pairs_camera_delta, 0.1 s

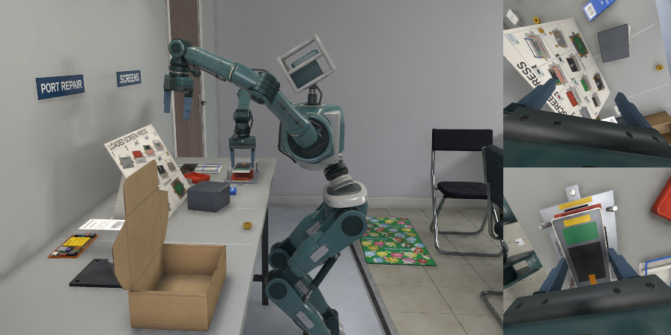R -38 -13 1968, 1 97 24, -100 -1 10, 74. L -251 -184 1526, -11 96 26, 65 27 -71, 110. Base. Camera 504, -1 -97 -23

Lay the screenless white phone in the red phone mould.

R: position x=+0 y=+8 z=+2 rotation rx=-0.1 ry=+0.0 rz=+0.1 grip=-4 | L: position x=+0 y=+0 z=+0 | base forward=+0 left=+0 turn_left=+0.0
